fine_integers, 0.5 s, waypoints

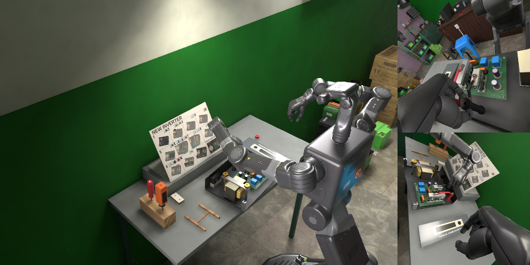R 369 -299 272, 0 0 -100, 71 71 0, 7, tips 15 31 124, 15 62 125, 6 43 74, -10 40 66, -21 39 60. L 517 16 108, 0 0 -100, 71 71 0, 12, tips 16 -29 124, 15 -66 126, 6 -45 62, -9 -42 56, -22 -42 51. Base. Camera -477 1252 1375, 59 -57 -57, -70 -71 -1
36922,-29923,27182,-11988,-29012,26,677,1524,3117,12443,1535,6241,12514,620,4348,7426,-1011,4027,6599,-2124,3934,5980,51694,1566,10775,-11983,-28992,-19,1182,1596,-2856,12424,1489,-6604,12587,641,-4472,6246,-927,-4217,5613,-2186,-4167,5065,0,0,0

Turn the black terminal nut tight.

36948,-29880,27178,-11990,-29009,30,717,1527,3083,12440,1528,6267,12511,608,4355,7442,-1022,4089,6544,-2092,3937,5990,51666,1614,10623,-1005,-31391,-11,1838,1588,-2441,12424,1486,-6994,12494,640,-4475,6239,-920,-4220,5608,-2156,-4166,5061,6,1,2
